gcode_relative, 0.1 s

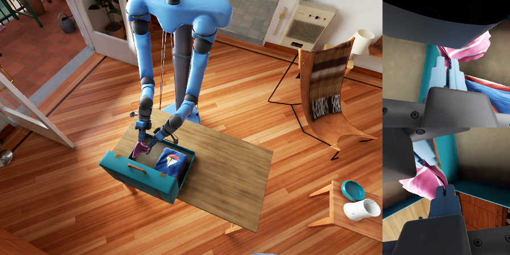R 683 83 265, 64 8 -76, 77 0 64, 2. L 680 142 237, 57 -49 -67, -76 0 -65, 7. Base. Camera 1097 530 1310, -50 -17 -85, -39 92 4

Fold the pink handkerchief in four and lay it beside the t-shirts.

T1 G91 G1 X2.1 Y9.5 Z-2.9 A0.0 B0.0 C0.0 S0.0
T2 G91 G1 X2.1 Y9.5 Z-2.8 A0.0 B0.0 C0.0 S6.2
